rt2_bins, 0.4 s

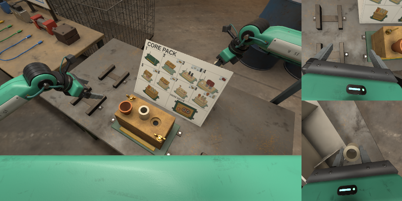R 631 -326 194, 21 16 -96, 59 -81 0, 43. L 506 263 174, 41 -40 -82, -70 -72 0, 110. Base. Head 0 57. Camera 125 0 669, 54 0 -84, 0 -100 0

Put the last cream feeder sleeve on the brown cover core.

0 120 162 193 128 128 129 168 128 128 128 128 128 128 0 128 128 128 128 128
